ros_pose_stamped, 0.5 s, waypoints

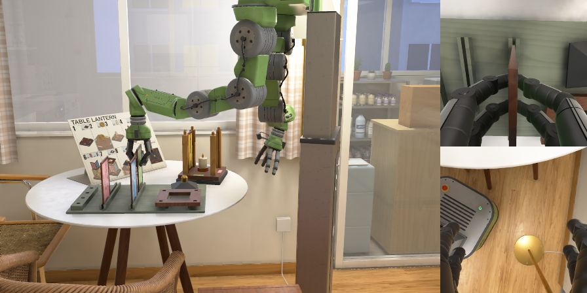R 158 -363 767, 30 18 -94, 52 -86 0, 126, tips 18 -74 147, 18 74 147, -18 74 147, -18 -74 147. L 559 65 862, 0 0 -100, -95 -32 0, 0, tips 19 6 146, 18 -8 146, -18 -7 146, -18 7 146. Base. Camera -265 1619 1295, 30 -93 -21, -95 -30 0
right_pose: {position: {x: 0.1580, y: -0.3633, z: 0.7671}, orientation: {x: -0.948, y: -0.265, z: -0.169, w: 0.046}}
right_gripper: {position: 0.1261}
right_thumb: {thumb_x: 0.0184, thumb_y: -0.0739, thumb_z: 0.1467}
right_index: {index_x: 0.0184, index_y: 0.0737, index_z: 0.1467}
right_middle: {middle_x: -0.0184, middle_y: 0.0737, middle_z: 0.1467}
right_ring: {ring_x: -0.0184, ring_y: -0.0737, ring_z: 0.1467}
left_pose: {position: {x: 0.5591, y: 0.0652, z: 0.8624}, orientation: {x: -0.811, y: 0.584, z: 0.001, w: 0.001}}
left_gripper: {position: 0.0000}
left_thumb: {thumb_x: 0.0185, thumb_y: 0.0061, thumb_z: 0.1456}
left_index: {index_x: 0.0184, index_y: -0.0079, index_z: 0.1458}
left_middle: {middle_x: -0.0184, middle_y: -0.0073, middle_z: 0.1461}
left_ring: {ring_x: -0.0184, ring_y: 0.0068, ring_z: 0.1456}
base: {forward: 0.0000, left: 0.0000, turn_left: 0.000}

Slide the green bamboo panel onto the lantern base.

right_pose: {position: {x: 0.1576, y: -0.3641, z: 0.7669}, orientation: {x: -0.949, y: -0.264, z: -0.169, w: 0.045}}
right_middle: {middle_x: -0.0184, middle_y: 0.0736, middle_z: 0.1467}
right_ring: {ring_x: -0.0184, ring_y: -0.0736, ring_z: 0.1467}
left_pose: {position: {x: 0.5618, y: 0.0241, z: 0.9324}, orientation: {x: -0.743, y: 0.670, z: -0.001, w: 0.001}}
left_thumb: {thumb_x: 0.0185, thumb_y: -0.0226, thumb_z: 0.1256}
left_index: {index_x: 0.0184, index_y: 0.0313, index_z: 0.1159}
left_middle: {middle_x: -0.0184, middle_y: 0.0336, middle_z: 0.1152}
left_ring: {ring_x: -0.0184, ring_y: -0.0326, ring_z: 0.1147}
base: {forward: 0.0003, left: 0.0002, turn_left: 0.000}
